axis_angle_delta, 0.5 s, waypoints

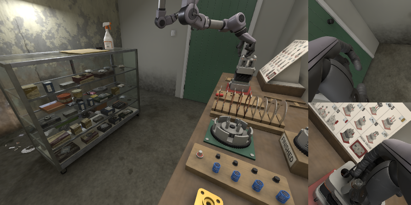R 404 -320 1033, -1 0 -100, 87 -50 -1, 23, tips 15 27 124, 22 65 125, 5 64 125, -12 41 59, -28 40 53. L 431 315 1196, 0 0 -100, -100 0 0, 13, tips 15 -27 109, 23 -66 110, 5 -43 74, -11 -40 66, -27 -37 59. Base. Camera -475 -995 1143, 30 84 -46, 94 -33 1

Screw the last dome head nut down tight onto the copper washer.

right position: -0.2 -0.1 0.0; rotation: 0.00 0.00 1.00 58.5; gripper: 2.4; thumb: 0.0 0.0 0.0; index: 0.0 0.1 0.0; middle: 0.0 0.3 0.0; ring: 0.0 -0.1 0.8; little: 0.0 -0.2 0.6
left position: 0.0 0.0 0.0; gripper: 1.3; thumb: 0.0 0.0 -0.1; index: 0.0 0.0 0.0; middle: 0.0 0.0 0.0; ring: 0.0 0.0 0.0; little: 0.0 0.0 0.0
base: 0.0 0.0 0.0
